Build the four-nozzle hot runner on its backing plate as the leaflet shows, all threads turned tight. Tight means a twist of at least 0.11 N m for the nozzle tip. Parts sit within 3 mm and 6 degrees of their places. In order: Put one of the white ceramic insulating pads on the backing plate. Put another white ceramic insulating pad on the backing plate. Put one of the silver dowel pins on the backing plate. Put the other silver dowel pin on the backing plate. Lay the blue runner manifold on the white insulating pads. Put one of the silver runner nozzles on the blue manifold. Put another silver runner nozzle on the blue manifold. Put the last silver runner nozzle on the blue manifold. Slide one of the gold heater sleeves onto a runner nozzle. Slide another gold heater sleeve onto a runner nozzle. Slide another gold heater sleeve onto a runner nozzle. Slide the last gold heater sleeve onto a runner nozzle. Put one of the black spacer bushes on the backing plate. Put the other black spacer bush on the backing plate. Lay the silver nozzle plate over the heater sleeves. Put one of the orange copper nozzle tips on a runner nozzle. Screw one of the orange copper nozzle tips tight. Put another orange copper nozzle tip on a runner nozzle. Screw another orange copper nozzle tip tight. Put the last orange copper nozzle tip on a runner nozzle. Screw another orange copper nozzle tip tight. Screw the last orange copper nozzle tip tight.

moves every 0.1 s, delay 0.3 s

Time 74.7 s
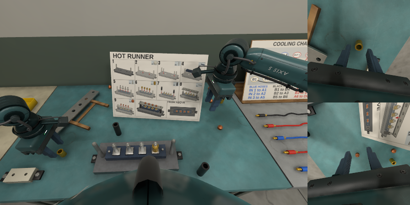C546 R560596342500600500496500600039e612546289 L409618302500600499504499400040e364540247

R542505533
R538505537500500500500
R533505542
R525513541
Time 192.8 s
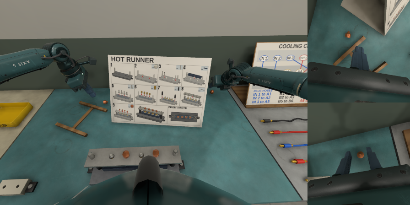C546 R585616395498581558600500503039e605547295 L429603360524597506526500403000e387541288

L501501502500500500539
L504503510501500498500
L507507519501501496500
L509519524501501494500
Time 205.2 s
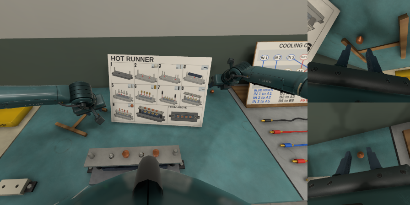C546 R585615395498581558600500503039e606547295 L430616347476586544412499453039e384541285

L500501501509500505500
hold
hold
hold
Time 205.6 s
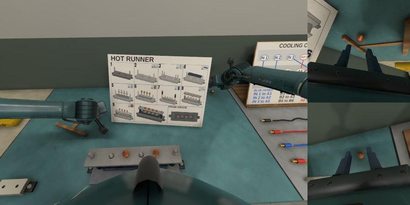C546 R585615395498581558600500503039e606547295 L430616347467571562412500453039e385545287

hold
hold
L498500500
hold
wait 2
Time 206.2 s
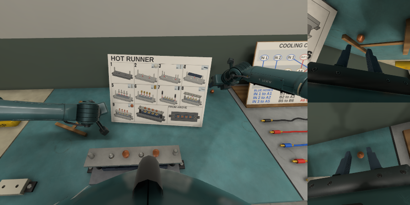C546 R585615395498581558600500503039e605547295 L429616347467571562412500453039e385545286

L501511500
L502521499500501500500
L502521499
L501516500
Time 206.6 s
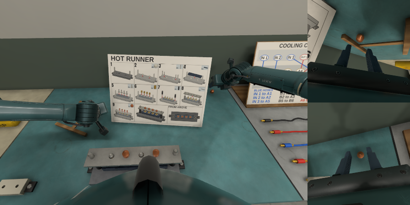C546 R585615395498581558600500503039e605547295 L429618347467571562412500453039e385546287

L500509500
L500503500
hold
L500500500500500500461
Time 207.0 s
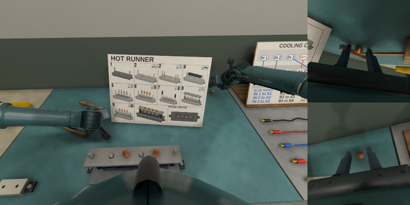C546 R585615395498581558600500503039e606547295 L430625347467571562411500454039e387549288

hold
hold
hold
hold
hold
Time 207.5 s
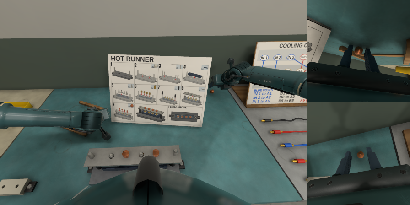C546 R585615395498581558600500503039e606547295 L430625347467571562411500454026e387550288

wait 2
L500484500
L500469500
L501464497496498498500
L503467493492496496500
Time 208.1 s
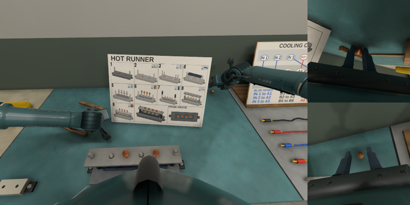C546 R585615395498581558600500503039e606547295 L430625347467571562411499454020e386549287

L505474489489494494500
L508481484487492492500
Re500501500 L510487481486492491500e501487501
L511490479485492490500
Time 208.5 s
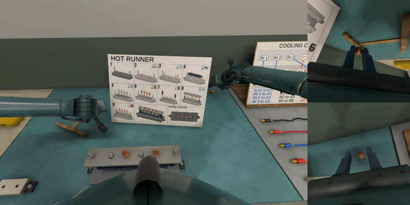C546 R585615395498581558600500503039e606547295 L431610345468577555413500451020e384541285

L512492477486492490500
L513493477486492490500
L514495476487492489500
L514496476487492489500
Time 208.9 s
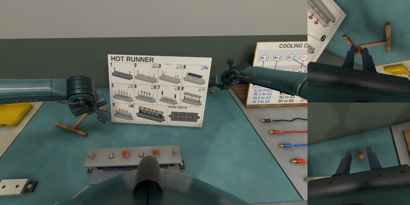C546 R585616395498581558600500503039e606547295 L435604337475591534420500441020e384537285

L514496476487492488500
L514496476488491488500
L515496476488492488500
L515495476488492487500
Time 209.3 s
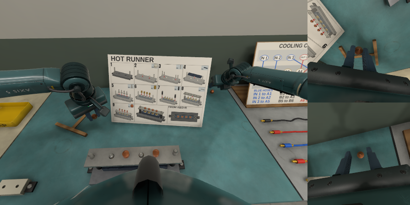C546 R585616395498581558600500503039e606547295 L441602326487598513427500431020e382537284

L515495477489492487500
L515495477490492487500
L515494477490492486500
L516494477490492486500
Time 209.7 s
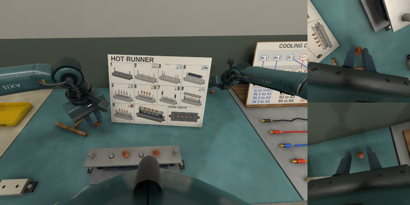C546 R585616395498581558600500503039e606547295 L448600316506600495437500423020e379539280

L516494478490492486500
L515494478491492485500e489503483
L515494478492492485500
L515494478492492485500
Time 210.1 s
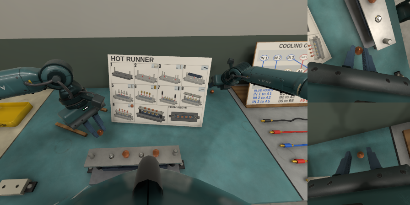C546 R585616395498581558600500503039e606547295 L454598307524596484445500416020e377541276

L515495479493492485500
L515497480493493485500
L512500484494494487500
L509502489496495490500
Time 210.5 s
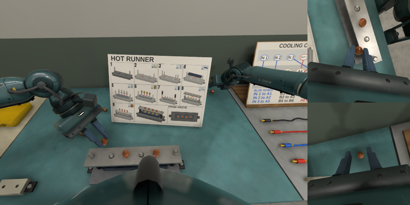C546 R585615395498581558600500503039e606547295 L461595296550583476457500410020e371543266

L505502494498497494500
hold
hold
hold
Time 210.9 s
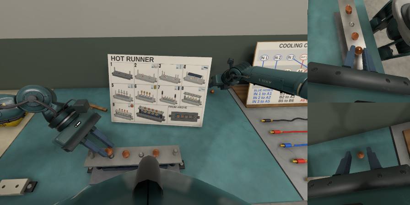C546 R585615395498581558600500503039e606547295 L466595290566571475465500406020e369546261

R500510500 L499502500
R500520500 L499504500
R500522500 L500505501
R500517500500500500461 L500506501
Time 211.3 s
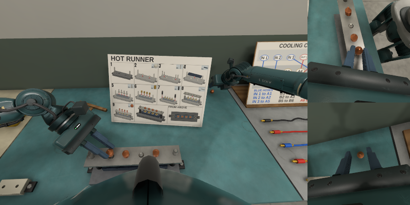C546 R585616395498581558600500503039e606547295 L466595290566571475466500406020e369546261

R500509500 L500506500
L500505499
hold
hold
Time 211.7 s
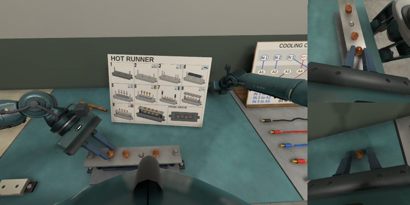C546 R585624395498581558600500503029e603551296 L466597290566571475465500406020e369547261

L500502500
L500502500500500500500
hold
hold
L500500500
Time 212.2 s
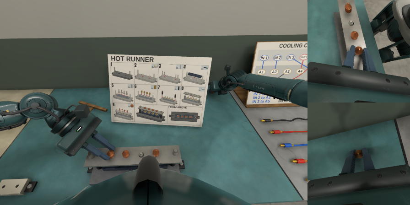C546 R585624395498581558600500503020e603551296 L466598290567570475465500406020e369547261

hold
hold
hold
L500500500500500500511
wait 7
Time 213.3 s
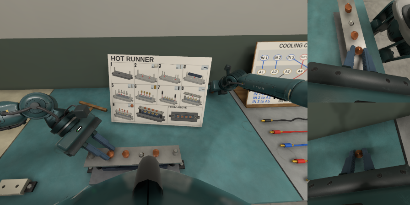C546 R585624395498581558600500503020e603551296 L466598290567570475465500406027e369547261

L500501500500500502500
L500502500502500506500
L500503500504500510500
L501503499505500514500
L501502500506500516500
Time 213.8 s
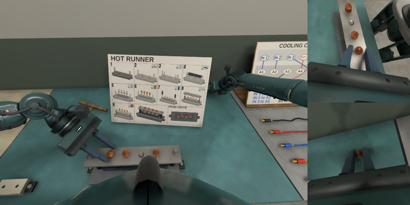C546 R585624395498581558600500503020e603551296 L466598290565572476466499406031e369546262

L500501500506500517500
L499502500506500518500
L499502500506500518500
L500501500506500517500
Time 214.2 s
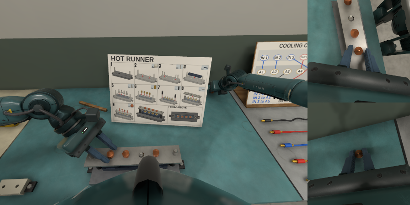C546 R585624395498581558600500503020e603551296 L466599290548586482466500406031e373544269

L500501500506500517500
L499501501506500517500e525486530
L499500501506500515500
L499500500505500512500
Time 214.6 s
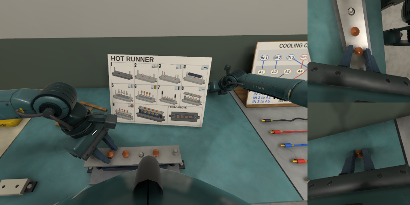C546 R585624395498581558600500503020e603551296 L466599290527596489466499406031e378542278

L499501499503500509500
L500500500501497505500
L500500500500490502500
L500500500500481501500
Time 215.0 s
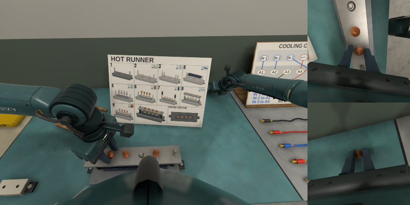C546 R585625395498581558600500503020e603552296 L465600290503600498466500406031e390537291

L500500500500469500500
L501500500500460500500
L500500500500457500500e501498500
L500500500500463500500
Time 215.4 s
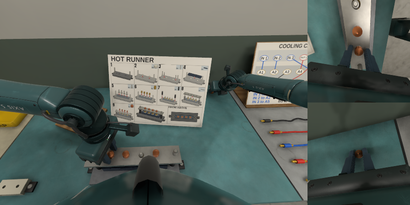C546 R585625395498581558600500503020e603552296 L465600290500600499486499401031e391537292

L500500500500480500500
hold
hold
L500500500500500500470
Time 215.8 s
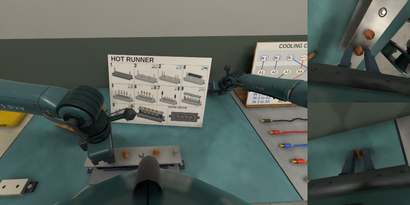C546 R585625395498581558600500503020e603552296 L465600290500600499541499409031e391537292

hold
hold
hold
L500500500500502500500
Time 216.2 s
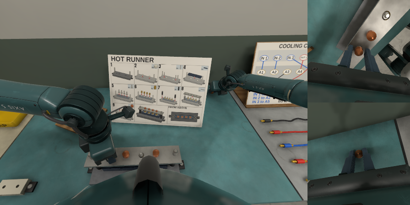C546 R585625395498581558600500503020e603552296 L465600290500600499543499410022e391537292

L500500500500517500500
L500500500500536500500
L500500500500546500500
L500500500500548500500
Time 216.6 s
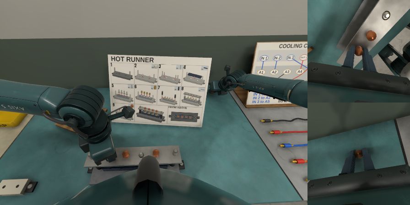C546 R585625395498581558600500503020e603552296 L465600290500600499539499408020e391537292

L500500500500549500500e499496500
L500500500500550500500
L500500500500549500500
L500500500500548500500
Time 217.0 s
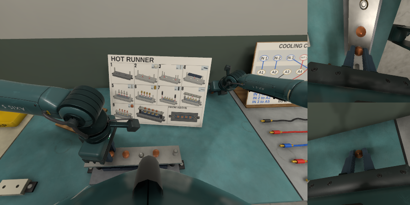C546 R585625395498581558600500503020e603552296 L465600290500600499473499404020e391536292

L500500500499549500500
L500500500499550500500e500497500
L500500500500549500500
L500500500500549500500
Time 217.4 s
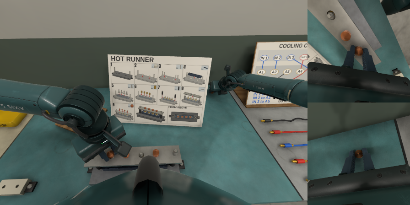C546 R585624395498581558600500503020e603551296 L465600290500600500415499447020e391536292

L500500500500549500500
L500500500500549500500e500497500
L500500500500549500500
L500500500500549500500
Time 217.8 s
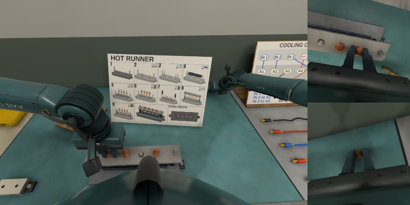C546 R585624395498581558600500503020e604551296 L465599290499600499400499509020e391535292

L500500500500549500500
L500500500500547500500e500497500
L500500500500532500500
L500500500500514500500
